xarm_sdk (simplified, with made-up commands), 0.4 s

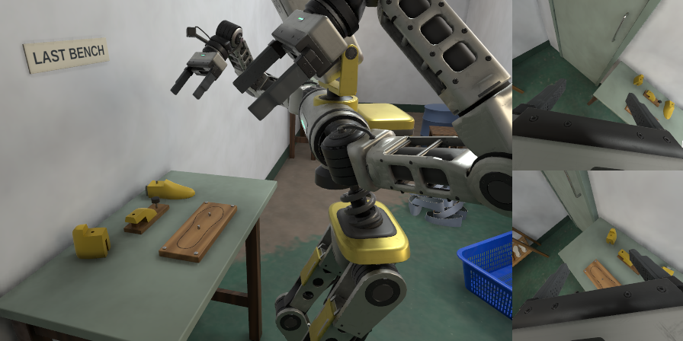R 415 -130 415, 55 51 -67, 65 -76 -3, 110. L 226 384 502, 74 10 -66, 21 -97 9, 110. Base. Camera 212 865 592, 2 -92 -38, -100 -1 -2
right.set_servo_cartesian([415.5, -130.4, 415.4, -177.0, -48.2, 38.6])
right.set_gripper_position(850)
left.set_servo_cartesian([226.5, 383.5, 501.9, 172.4, -47.9, 18.0])
left.set_gripper_position(850)
base.move(0.0, 0.0, 0.0)

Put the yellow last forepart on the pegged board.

right.set_servo_cartesian([443.0, -188.3, 333.9, -177.3, -45.8, 26.8])
left.set_servo_cartesian([226.4, 383.6, 501.9, 172.4, -47.9, 18.0])
base.move(-0.1, 0.0, 0.0)
